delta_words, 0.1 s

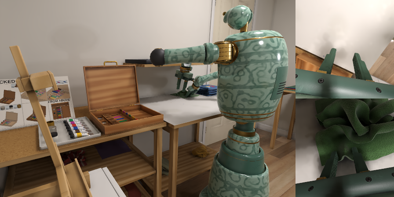R 395 373 1722, -33 76 56, 85 -1 52, 33. L 226 218 1215, -13 98 15, 64 20 -74, 40. Base. Camera 397, 0 23 97, 100 0 0

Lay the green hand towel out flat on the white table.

R left 1 up 1 away 1 tipaway 0 close 3
